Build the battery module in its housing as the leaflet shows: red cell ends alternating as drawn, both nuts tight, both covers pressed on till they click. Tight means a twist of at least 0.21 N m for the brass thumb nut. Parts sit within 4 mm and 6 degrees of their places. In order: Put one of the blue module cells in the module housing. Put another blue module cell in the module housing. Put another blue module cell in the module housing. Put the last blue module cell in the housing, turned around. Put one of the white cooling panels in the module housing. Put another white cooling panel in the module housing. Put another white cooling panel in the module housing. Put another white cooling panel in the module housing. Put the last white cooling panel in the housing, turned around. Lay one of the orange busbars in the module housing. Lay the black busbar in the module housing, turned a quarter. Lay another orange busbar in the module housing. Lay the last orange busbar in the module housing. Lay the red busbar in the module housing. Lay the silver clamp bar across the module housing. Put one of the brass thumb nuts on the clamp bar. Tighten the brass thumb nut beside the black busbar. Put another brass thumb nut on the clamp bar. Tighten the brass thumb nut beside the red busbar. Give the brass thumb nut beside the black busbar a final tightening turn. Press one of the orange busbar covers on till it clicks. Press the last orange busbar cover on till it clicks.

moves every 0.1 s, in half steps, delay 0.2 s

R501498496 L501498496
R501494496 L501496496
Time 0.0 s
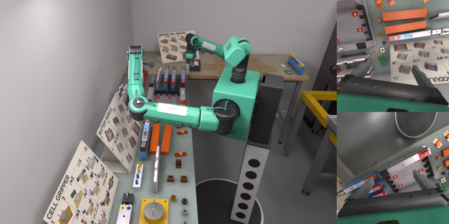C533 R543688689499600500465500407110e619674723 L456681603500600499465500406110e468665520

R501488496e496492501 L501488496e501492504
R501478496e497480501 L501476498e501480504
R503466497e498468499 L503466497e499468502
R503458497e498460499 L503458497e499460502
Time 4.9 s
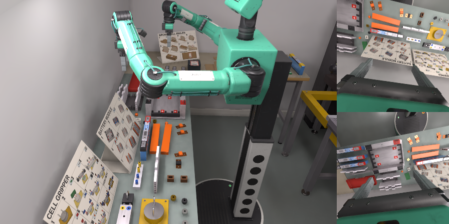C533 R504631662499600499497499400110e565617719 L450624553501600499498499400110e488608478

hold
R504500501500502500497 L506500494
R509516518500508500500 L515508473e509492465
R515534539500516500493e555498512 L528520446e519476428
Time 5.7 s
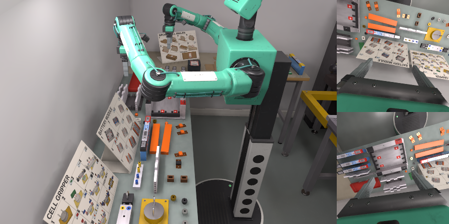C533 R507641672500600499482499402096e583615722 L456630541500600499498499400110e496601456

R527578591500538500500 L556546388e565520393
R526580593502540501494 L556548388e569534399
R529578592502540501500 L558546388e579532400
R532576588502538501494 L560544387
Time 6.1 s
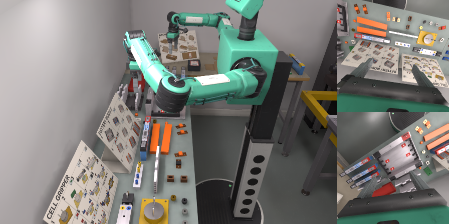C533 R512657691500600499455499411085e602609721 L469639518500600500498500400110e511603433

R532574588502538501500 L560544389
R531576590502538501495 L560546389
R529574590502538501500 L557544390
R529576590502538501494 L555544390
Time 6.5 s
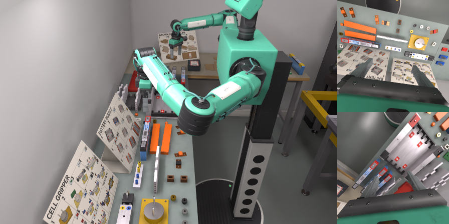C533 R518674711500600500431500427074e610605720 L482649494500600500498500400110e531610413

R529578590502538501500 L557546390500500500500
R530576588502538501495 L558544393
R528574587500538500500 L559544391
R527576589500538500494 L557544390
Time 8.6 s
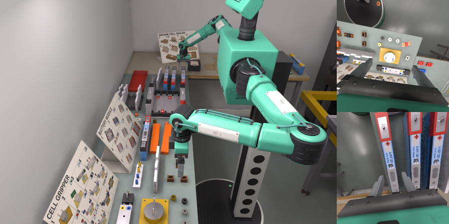C533 R534725770500600500400500505049e593616722 L513675436500600500498500400110e598615398

hold
hold
R506520500500502500500
R510540501499504497500
R506546500
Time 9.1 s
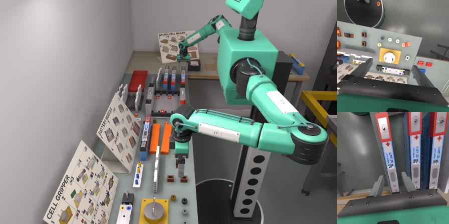C533 R534725770500600500400500505049e592617722 L513674435500600500498500400110e598615398

R504542501
R503540499
R503536499
R503530499
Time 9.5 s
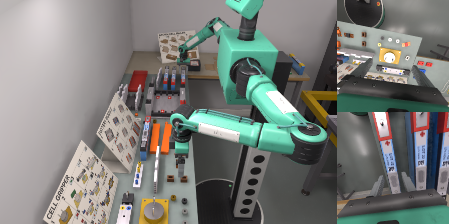C533 R535735771501600499400501507049e587622722 L513675436500600500498500400110e598615398

R503522499
hold
hold
hold
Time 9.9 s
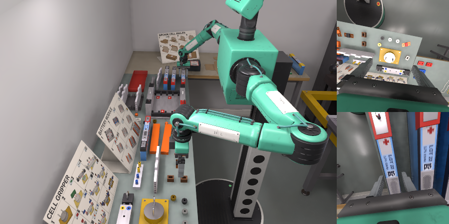C533 R535741770501600499400501507049e584625721 L513674435500600500498500400110e598615398

R501498498501500503460
R501498498501500503460
R503498499500500500461
hold
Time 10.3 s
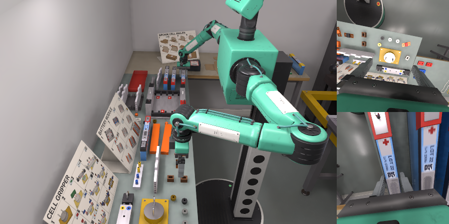C533 R535741770500600500400500507032e585625721 L513675435500600500498500400110e598615398

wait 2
R503470499
R501438498
R500400500
R498364493
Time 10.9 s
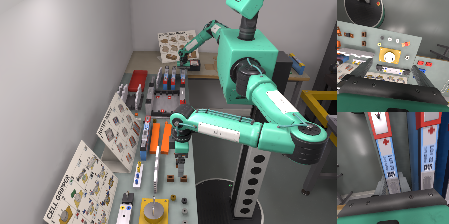C533 R535741770500600500400500506032e586624722 L513675436500600500498500400110e598615398

R494360479
R486374466e558460496
R475396448e546472494
R466410436e538476494
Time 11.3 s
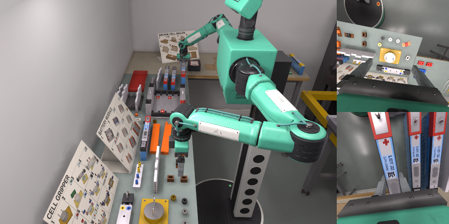C533 R534717768501600500400501506032e599611722 L514674436500600500498500400110e599615398

R459426419
R458440410
R454452403499498504500
R453462400
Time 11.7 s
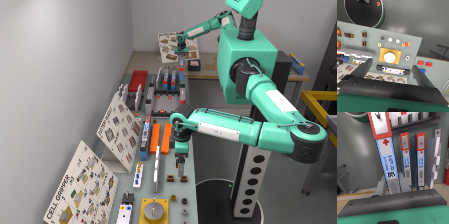C533 R527702754501600501400501507032e605607721 L513674436500600500498500400110e598615398

R453472398497496501500
R453478398
R453480400
R455480401499498502500
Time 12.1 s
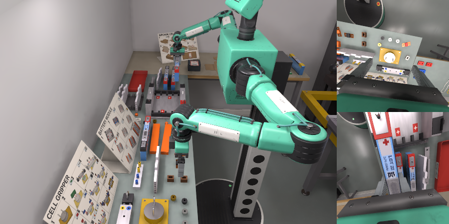C533 R519698736501600501400501506032e604608721 L513674436500600500498500400110e598615398

R454480396
R454478396497496501500
R455480399
R455484401
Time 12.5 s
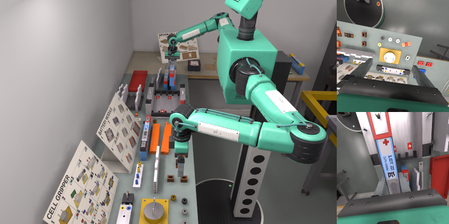C533 R508698713501600501400501505032e594613722 L513674436500600500498500400110e598615398

R457490401500496500500
R457494401e430536496
R462506410e431532492
R471516427
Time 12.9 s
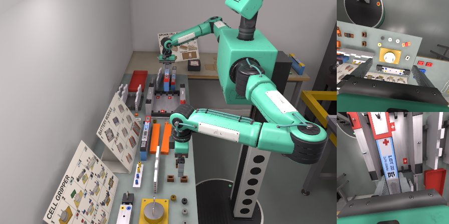C533 R499698692501600501400501503032e581621721 L513674436500600500498500400110e598615398

R487522458
R497518482
R505504497
R504492499
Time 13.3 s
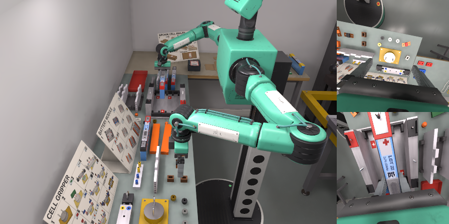C533 R493704680501600500400501503032e573626720 L513675435500600500498500400110e599614398

L503500497
R501484496
hold
hold
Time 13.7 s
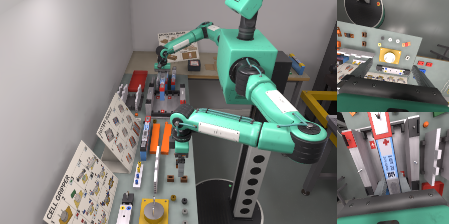C533 R493706680501600500400501503032e573627720 L513674436500600500498500400110e598614398

hold
hold
R505482497
R508482496
hold
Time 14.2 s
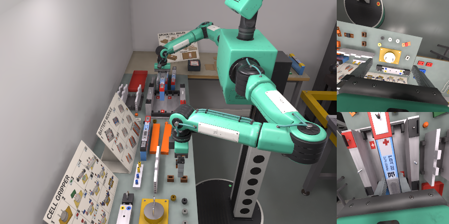C533 R493706680501600500400501502032e573627720 L513675436500600500498500400110e599614398

hold
hold
R504502499499502502500
R506522502499502504500
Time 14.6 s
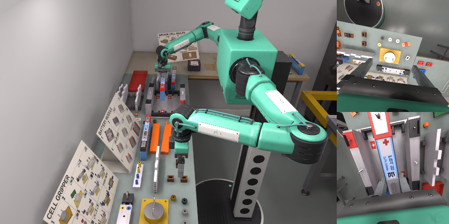C533 R493706680501600500400501502032e573626720 L513675436500600500498500400110e598614398

R508542501499502502500
R506552500
R505554497
R505546497
